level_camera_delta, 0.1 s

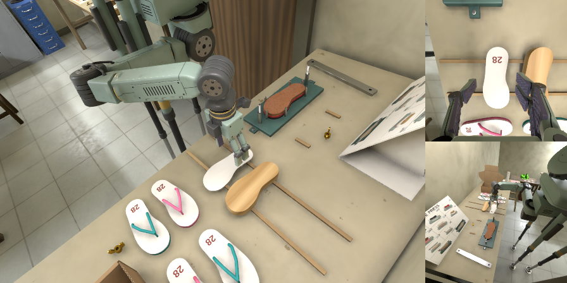R -43 554 435, 1 100 0, 66 -1 -75, 77. Base. Camera 632, -13 76 64, 99 17 0

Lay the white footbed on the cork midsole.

R500521500 B500500500
